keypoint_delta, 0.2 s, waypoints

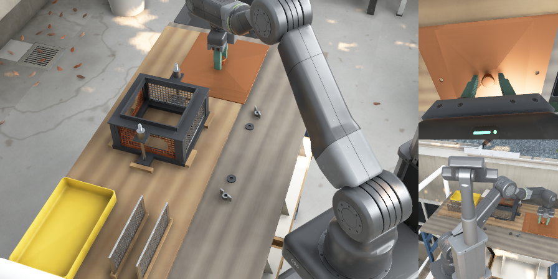R 26 1009 1265, 0 100 0, 32 0 95, 46. Camera 1894, -1 73 68, 100 1 0

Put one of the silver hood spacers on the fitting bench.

R499481499503500510497500491
